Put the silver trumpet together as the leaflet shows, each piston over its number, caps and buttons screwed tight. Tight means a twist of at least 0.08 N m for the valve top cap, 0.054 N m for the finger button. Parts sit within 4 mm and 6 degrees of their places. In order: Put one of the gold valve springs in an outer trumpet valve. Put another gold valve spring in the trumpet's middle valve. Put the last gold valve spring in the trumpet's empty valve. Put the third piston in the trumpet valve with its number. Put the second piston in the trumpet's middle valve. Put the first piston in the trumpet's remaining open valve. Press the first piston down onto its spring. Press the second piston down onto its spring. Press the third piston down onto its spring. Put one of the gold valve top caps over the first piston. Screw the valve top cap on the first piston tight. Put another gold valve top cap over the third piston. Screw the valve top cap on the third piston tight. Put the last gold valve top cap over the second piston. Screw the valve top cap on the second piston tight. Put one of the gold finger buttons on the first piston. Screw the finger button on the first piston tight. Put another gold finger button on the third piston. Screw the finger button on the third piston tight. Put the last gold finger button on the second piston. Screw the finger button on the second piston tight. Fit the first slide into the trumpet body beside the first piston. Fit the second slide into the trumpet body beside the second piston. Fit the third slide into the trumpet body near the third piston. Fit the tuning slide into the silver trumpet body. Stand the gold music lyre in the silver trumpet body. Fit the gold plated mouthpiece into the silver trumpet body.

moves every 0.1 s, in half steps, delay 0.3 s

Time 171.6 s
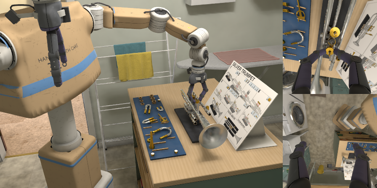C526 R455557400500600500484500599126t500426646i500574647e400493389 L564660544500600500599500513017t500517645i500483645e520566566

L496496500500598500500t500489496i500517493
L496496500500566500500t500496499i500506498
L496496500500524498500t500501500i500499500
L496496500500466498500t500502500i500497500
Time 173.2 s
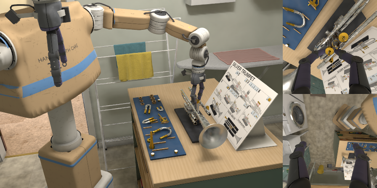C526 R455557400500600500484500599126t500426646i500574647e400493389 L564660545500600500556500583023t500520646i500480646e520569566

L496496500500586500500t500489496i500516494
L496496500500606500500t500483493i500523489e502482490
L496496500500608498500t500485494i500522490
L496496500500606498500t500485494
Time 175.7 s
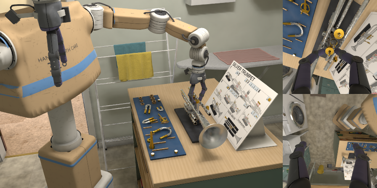C526 R455557400500600500484500599126t500426646i500574647e400493389 L564660544500600500564500577025t500521645i500479646e520568566

L494496500500512500500t500499500i500501500
L496496500500552500500t500494498i500509497
L496496500500588500500t500490496i500515494
L496496498500604500500t500487495i500520492
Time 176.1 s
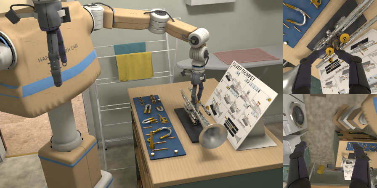C526 R455557400500600500484500599126t500426646i500574647e400493389 L563660545500600500563500578021t500519646i500481647e520568566

L496496498500608500500t500487495i500520492
L496496498500606498500i500518493
L496496500500606498500t500488495i500517493
L496496500500608500500t500489496i500516494
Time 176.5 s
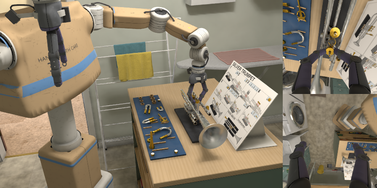C526 R455557400500600500484500599126t500426646i500574647e400493389 L563660544499600500597501522017t500517645i500484646e520566565

L496496500500600500500t500492497i500512496
L496496500500566500500t500497499i500504499
L496496500500524500500t500501500i500499500
L496496500500464500500t500503500i500497500
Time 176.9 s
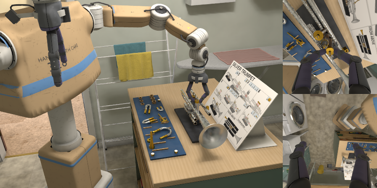C526 R455557400500600500484500599126t500426646i500574647e400493389 L564661545500600500582500442018t500517645i500483646e521563565

L496496500500416498500
L496496500500396498500
L496496500500394500500i500499500e500512494
L496496498500392500500t500501500i500499500
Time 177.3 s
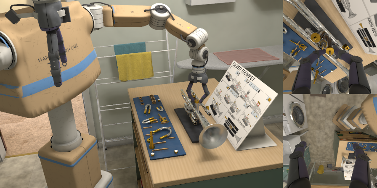C526 R455557400500600500484500599126t500426646i500574647e400493389 L564660545500600500593500464023t500520646i500481646e520563565

L496498498500392500500
L496498500500392500500i500499500
L496496500500400500500t500501500i500499500
L494496500500428500500
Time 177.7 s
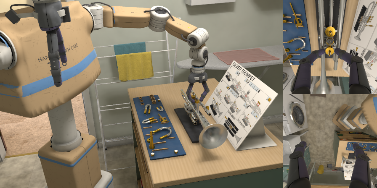C526 R455557400500600500484500599126t500426646i500574647e400493389 L564660544500600500591500542025t500521646i500480646e520566566

L496496500500464500500t500496500i500504500
L496496500500490500500
L496496498500510500500
L496496498500550500500t500496498i500508497
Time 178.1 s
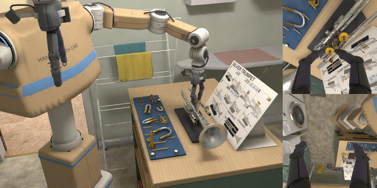C526 R455557400500600500484500599126t500426646i500574647e400493389 L564660545500600500557500582025t500521646i500479646e519568566

L496496500500588500500t500490496i500517493
L496496500500604500500t500486494i500522490
L496496500500606500500t500486494i500522490
L496496500500608500500i500522490
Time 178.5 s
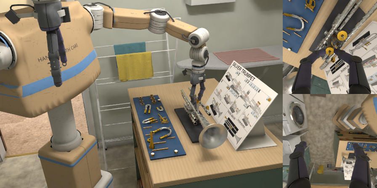C526 R455557400500600500484500599126t500426646i500574647e400493389 L564660544500600500586500551018t500517645i500483646e520567566

L496496500500608498500t500485494i500523490e506480492
L496496500500608498500
L496496500500600500500
L496496500500560500500
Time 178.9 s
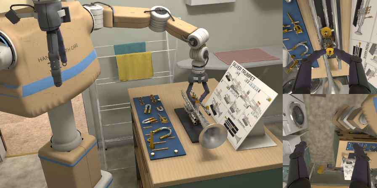C526 R455557400500600500484500599126t500426646i500574647e400493389 L564661544500600500599500484017t500517645i500484645e520564565

L496496500500524500500i500521491
hold
hold
L496496500500504500500t500489496i500516494
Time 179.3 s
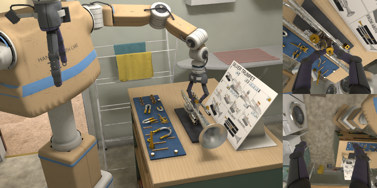C526 R455557400500600500484500599126t500426646i500574647e400493389 L563661544500600500580500439017t500517645i500484645e521562565

L496496500500500500500t500496499i500506498
L496496500500462500500t500501500i500499500
L496496500500418498500t500502500i500498500
L496496500500398500500
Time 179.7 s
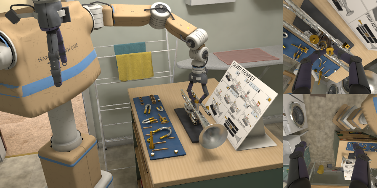C526 R455557400500600500484500599126t500426646i500574647e400493389 L563661544500600500579500439018t500518645i500483646e521562564

L496496500500392500500
L496496498500394500500
L496496498500392500500
L496498500500392500500
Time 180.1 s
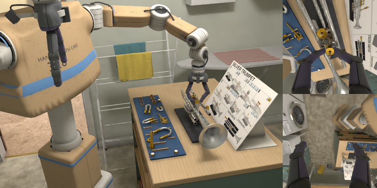C526 R455557400500600500484500599126t500426646i500574647e400493389 L564660545500600500600500503023t500520645i500481646e520565566

L496498500500400500500i500499500
L496496500500430500500
L496496500500462500500t500498501i500498501
L496496498500490500500t500491497i500515495
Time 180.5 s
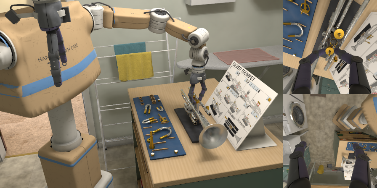C526 R455557400500600500484500599126t500426646i500574647e400493389 L564661544500600500569500572023t500520645i500480646e520568566

L496496498500510500500t500480491i500531485
L496496498500550500500t500474486i500538478
L496494500500588500500t500478489i500532483
L496494500500604500500t500482492i500528487
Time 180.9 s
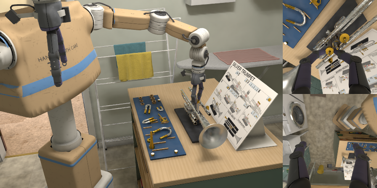C526 R455557400500600500484500599126t500426646i500574647e400493389 L564661544500600500559500581017t500517645i500483645e519569566

L496494500500606498500t500485494i500523490e506478494
L496494500500608498500
L496494500500608500500
L496496500500608500500
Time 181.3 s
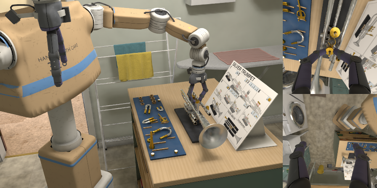C526 R455557400500600500484500599126t500426646i500574647e400493389 L564661544500600500597500523016t500516645i500483645e520565566

L496496500500602498500t500489496i500517494
L496494500500568498500t500496498i500506498
L496494500500522500500t500501500i500499500
L496496500500464500500t500502500i500497500
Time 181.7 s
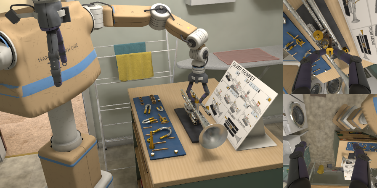C526 R455557400500600500484500599126t500426646i500574647e400493389 L564661544500600500585500447017t500517645i500484645e521562565

L496496500500418500500
L496496500500396500500
L496498500500394500500
L496498500500394500500
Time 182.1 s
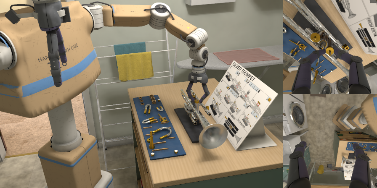C526 R455557400500600500484500599126t500426646i500574647e400493389 L564660544500600500593500464022t500519645i500481646e520563565

L496496500500392500500
L496496498500392500500t500501500
L496496498500400500500
L494498500500428500500
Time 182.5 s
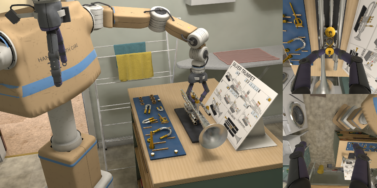C526 R455557400500600500484500599126t500426646i500574647e400493389 L564660545500600500591500542023t500519645i500480646e520566566

L496496500500462500500t500497501i500503501
L496496500500490500500t500494499i500509498
L496496498500512500500t500498500i500503500
L496496498500550500500t500495498i500509497
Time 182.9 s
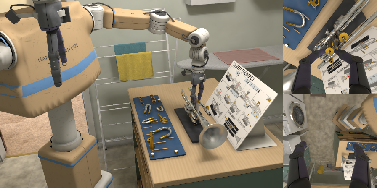C526 R455557400500600500484500599126t500426646i500574647e400493389 L564661545500600500556500583023t500520646i500480646e519569566

L496496500500586500500t500490496i500516494
L496496500500602500500t500488495i500518492
L496496500500608500500t500488496i500518493e506480488
L496496500500608498500i500517493
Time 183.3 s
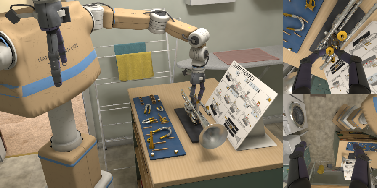C526 R455557400500600500484500599126t500426646i500574647e400493389 L564661544500600500581500559018t500517645i500483646e520568566

L496496500500606498500
L496496500500608500500t500489496i500516494
L496496500500598500500t500492497i500512496
L496496500500562500500
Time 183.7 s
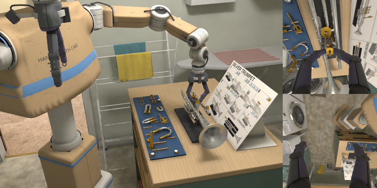C526 R455557400500600500484500599126t500426646i500574647e400493389 L564661544500600500596500473017t500517646i500483646e520564565

hold
hold
L496496500500500500500
hold
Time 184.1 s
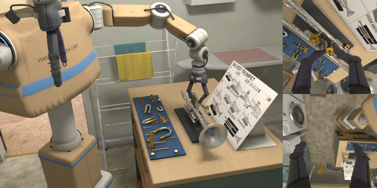C526 R455557400500600500484500599126t500426646i500574647e400493389 L564661544500600500580500440017t500517646i500483646e521562564

hold
L496496500500504498500t500494498i500509497
L496496500500500498500t500498499i500503499
L496496500500462500500t500501500i500499500
L496496500500418500500t500503500i500497500
L496496500500396500500t500503500i500497500
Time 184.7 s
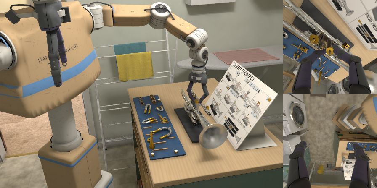C526 R455557400500600500484500599126t500426646i500574647e400493389 L564660544500600500579500439018t500517646i500483646e521562565

L496496500500394500500
L496496500500392500500
L496498500500392500500t500501500
L496498498500394500500t500501500i500499500
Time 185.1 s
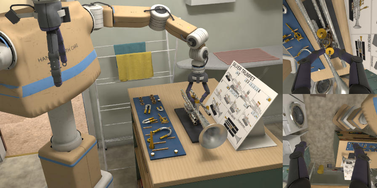C526 R455557400500600500484500599126t500426646i500574647e400493389 L564660544500600500600500503025t500521646i500479646e520565566

L496496498500400500500t500501500
L494496500500428500500
L494496500500462500500t500496500i500504500
L496496500500490500500
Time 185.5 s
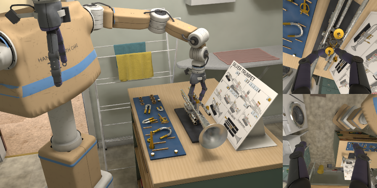C526 R455557400500600500484500599126t500426646i500574647e400493389 L564660544500600500569500572027t500522646i500479646e520568566

L496496500500512500500t500496500i500504500
L496496498500550500500t500495498i500509497
L496496498500586500500t500489496i500518493
L496496498500606500500t500486494i500522491e506480488
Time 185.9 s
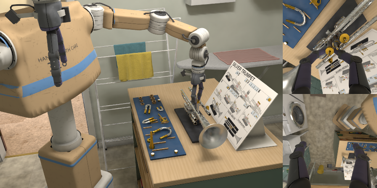C526 R455557400500600500484500599126t500426646i500574647e400493389 L563660545500600500563500578020t500518646i500481647e519569566

L496496500500608500500t500487495i500519492
L496496500500608500500i500518493
L496494498500606498500t500491497i500513495
L496496500500606498500
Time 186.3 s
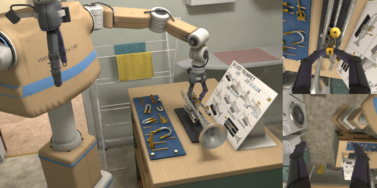C526 R455557400500600500484500599126t500426646i500574647e400493389 L563661545499600500598501522017t500517645i500484646e520565565

L496496500500602500500t500493498i500510497
L496496500500566500500t500497499i500504499
L496496498500522500500t500501500i500499500
L496496498500464500500t500502499i500498499
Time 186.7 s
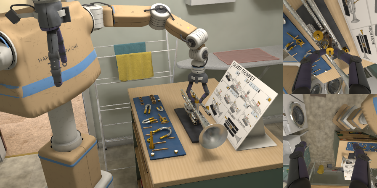C526 R455557400500600500484500599126t500426646i500574647e400493389 L563661545500600500585500448018t500518646i500483646e521562565

L496496498500418500500t500502499i500498499
L496496502500396500500
L496496500500394500500t500501500i500499500
L496496500500392500500
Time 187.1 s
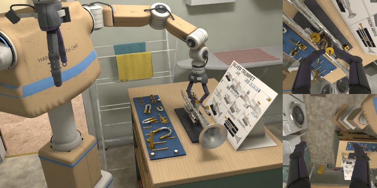C526 R455557400500600500484500599126t500426646i500574647e400493389 L564660544500600500596500473023t500520645i500480646e520563565

L496498500500392500500t500501501i500499501
L496498500500392500500
L496496500500400500500i500499501
L494496500502430500500t500501500i500499500
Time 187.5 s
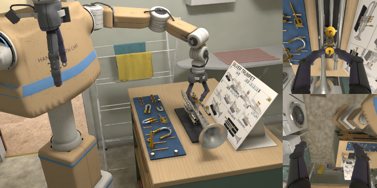C526 R455557400500600500484500599126t500426646i500574647e400493389 L564661544500600500586500551026t500521646i500479646e520567566

L494496500502464500500t500496500i500505500
L496496498500490500500t500492498i500511497
L496496498500512500500t500496500i500504500
L496496500500550500500t500494498i500510496
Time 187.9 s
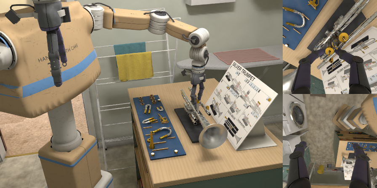C526 R455557400500600500484500599126t500426646i500574647e400493389 L563660545500600500557500582025t500521646i500479647e520569566

L496496500500586500500t500488495i500519492
L496496498500604500500t500486494i500522490e504480490
L498496498500608500500t500489495i500517493
L496496500500606500500i500517493
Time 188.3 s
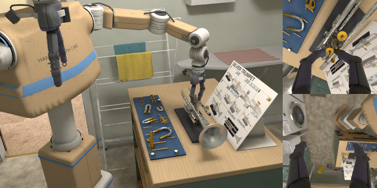C526 R455557400500600500484500599126t500426646i500574647e400493389 L563661545500600500581500559018t500518645i500483646e520568566

L496496500500606500500t500488495i500518492
L496496500500608500500t500486494i500521491
L498496502500600500500t500484493i500523489
L498496502498562500500
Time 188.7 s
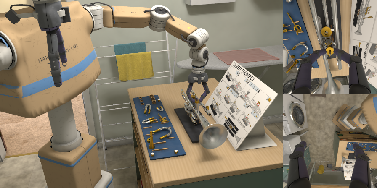C526 R455557400500600500484500599126t500426646i500574647e400493389 L563661544499600500596501473017t500517645i500483645e520564565

L496496500498522498500t500484494i500523490
L496496500500504498500
hold
L496496500500502500500t500488495i500518493
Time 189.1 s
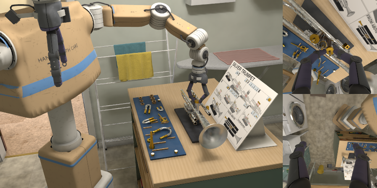C526 R455557400500600500484500599126t500426646i500574647e400493389 L563661545500600500580500440017t500517645i500484645e521562565

L496496500500506500500t500496498i500506498
L496496500500500500500t500501500i500499500
L496496498500462500500t500503500i500498500
L496496500500418500500t500502500
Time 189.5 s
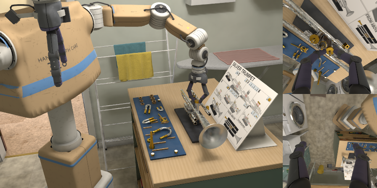C526 R455557400500600500484500599126t500426646i500574647e400493389 L564660545500600500579500439018t500518645i500483646e521562565

L496496500500398500500
L496498500500394500500
L496498498500392500500
L496496498500392500500
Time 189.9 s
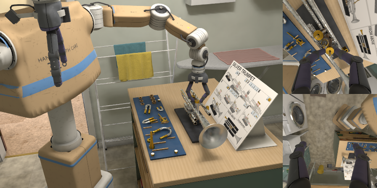C526 R455557400500600500484500599126t500426646i500574647e400493389 L564660545500600500598500483023t500520645i500481646e520564566

L496496500500394500500
L496496500500398500500i500499500
L496496500500428500500
L496496500500464500500t500497501i500498501
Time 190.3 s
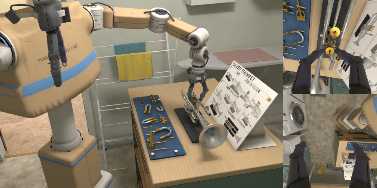C526 R455557400500600500484500599126t500426646i500574647e400493389 L564660544500600500581500559023t500520645i500481646e520568566

L496496498500490500500t500491497i500515495
L496496500500510500500t500480491i500531485
L494496500500550500500t500497499i500504499
L496496500500588500500t500488496i500517494
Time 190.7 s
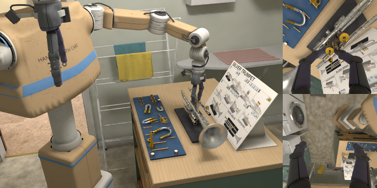C526 R455557400500600500484500599126t500426646i500574647e400493389 L564660545500600500556500583019t500518645i500482646e519569566

L496496500500606500500t500479491i500529486e506480488
L496496496500608498500t500478490i500531485
L496496494500608498500t500480491i500528486
L496496496500608500500t500483493i500524489
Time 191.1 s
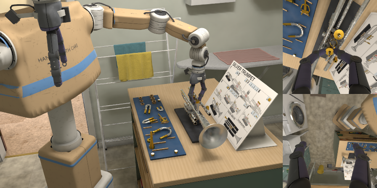C526 R454557400500600500484500599126t500426646i500574647e400493389 L563661545499600500591501542017t500516645i500483645e520567566

L496496498500610500500t500484494i500522491
L494494492498602500500t500489496i500515494
L492494490500570500500t500496499i500505499
L494496494500524500500t500500499i500499500
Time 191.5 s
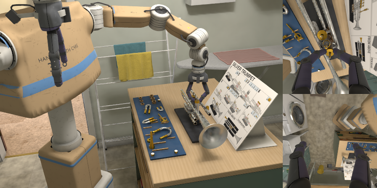C526 R455557400500600500483500599126t500426646i500574647e400493389 L564661546500600500590500456016t500516645i500484645e520563565

L494496498500466500500t500503499i500498499
L496498500500418500500i500498499
L496498502500398500500
L496496500500392500500
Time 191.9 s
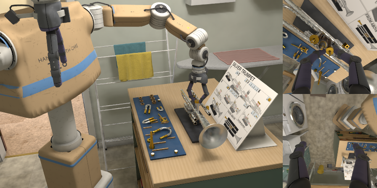C526 R454557399500600500484500599126t500426646i500574647e399493389 L563660544500600500589500454021t500519645i500481646e521562565

L496496500500392500500
L496498500500390500500i500501500
L496496500500394500500t500501501i500500501
L496496500500400500500t500502501i500499501
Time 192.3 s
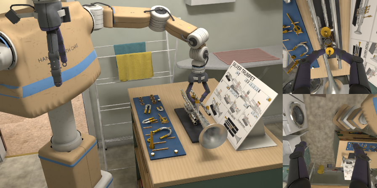C526 R455557400500600500484500599126t500426646i500574647e400493389 L564660544500600500597500523024t500520645i500480645e520566566

L496496500500428500500
L494496500500462500500t500496500i500504500
L494498498500490500500t500493498i500509497
L496496498500512500500t500497500i500503500
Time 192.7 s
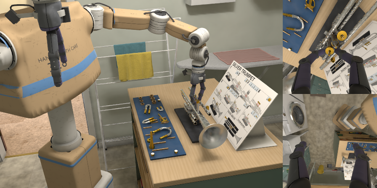C526 R455557400500600500484500599126t500426646i500574647e400493389 L564660545500600500560500580026t500522646i500479646e520569566

L496496500500550500500t500494498i500510497
L496496500500586500500t500486494i500521491e504484490
L496496500500606500500t500482492i500527487
L498494498500610498500t500486494i500522490
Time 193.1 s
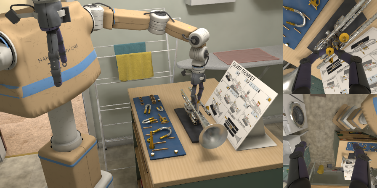C526 R455557400500600500484500599126t500426646i500574647e400493389 L564660545500600500568501573020t500518646i500482646e520569566

L498494494500608498500t500485494i500522491
L498496498500606500500t500485494i500523490
L496496498500608500500i500523490
L496496492498602500500t500486494i500520491
